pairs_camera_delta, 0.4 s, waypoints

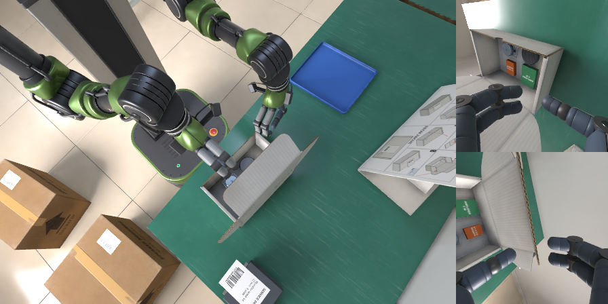R 4 39 571, 69 66 30, 25 16 -95, 40, tips 0 -29 129, 12 28 131, -12 28 130. L 120 -60 764, -8 80 59, 62 -42 66, 24, tips 0 21 130, 12 -20 130, -12 -19 131. Base. Camera 846, -11 -32 -94

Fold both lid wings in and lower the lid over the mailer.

R: position x=-17 y=+41 z=+7 rotation rx=+10.4 ry=+3.2 rz=-4.0 grip=+1 thumb thumb_x=+0 thumb_y=+0 thumb_z=+0 index index_x=+0 index_y=+0 index_z=+0 middle middle_x=+0 middle_y=+0 middle_z=+0 | L: position x=+23 y=-14 z=-35 rotation rx=-11.2 ry=-20.4 rz=-14.6 grip=+16 thumb thumb_x=+0 thumb_y=+8 thumb_z=+0 index index_x=+0 index_y=-7 index_z=+0 middle middle_x=+0 middle_y=-9 middle_z=+0
